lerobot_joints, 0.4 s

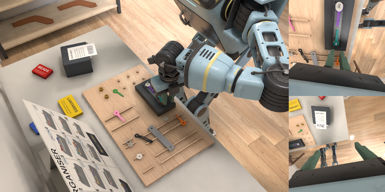R joints 161 49 -94 103 121 -108 59, 438 -250 339, 0 0 -100, 0 -100 0, 110. L joints 129 59 -99 128 91 -86 -30, 413 250 77, 0 0 -100, -99 13 0, 17. Torso joints 336. Base. Camera 800 732 860, -33 -54 -78, -84 55 -3
{"right_j1.pos": 160.7, "right_j2.pos": 48.6, "right_j3.pos": -94.3, "right_j4.pos": 103.1, "right_j5.pos": 121.5, "right_j6.pos": -107.8, "right_j7.pos": 58.6, "right_grip.pos": 100, "left_j1.pos": 129.4, "left_j2.pos": 59.2, "left_j3.pos": -99.3, "left_j4.pos": 127.6, "left_j5.pos": 91.5, "left_j6.pos": -85.5, "left_j7.pos": -29.7, "left_grip.pos": 16, "t1.pos": 336.1, "forward.pos": 0.0, "left.pos": 0.0, "turn_left.pos": 0.0}

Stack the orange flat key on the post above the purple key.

{"right_j1.pos": 160.7, "right_j2.pos": 48.5, "right_j3.pos": -94.3, "right_j4.pos": 103.1, "right_j5.pos": 121.5, "right_j6.pos": -107.8, "right_j7.pos": 58.6, "right_grip.pos": 100, "left_j1.pos": 127.9, "left_j2.pos": 73.0, "left_j3.pos": -98.6, "left_j4.pos": 127.5, "left_j5.pos": 89.9, "left_j6.pos": -86.5, "left_j7.pos": -56.1, "left_grip.pos": 25, "t1.pos": 336.1, "forward.pos": 0.1, "left.pos": 0.0, "turn_left.pos": 0.0}
